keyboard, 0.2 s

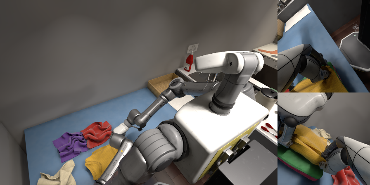R -101 1015 629, -25 95 -18, -77 -31 -55, 2, tips 18 45 133, 25 63 136, 7 63 136, -11 56 132. L -18 1014 514, -21 97 -15, -79 -26 -56, 5, tips 17 -40 134, 27 -59 135, 7 -62 135, -12 -57 133. Base. Camera 1081, 4 66 75, 100 -5 0

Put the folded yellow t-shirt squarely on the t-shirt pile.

R> d5 r1 w4 l1 x2 L> d5 r1 w4 l1 x5
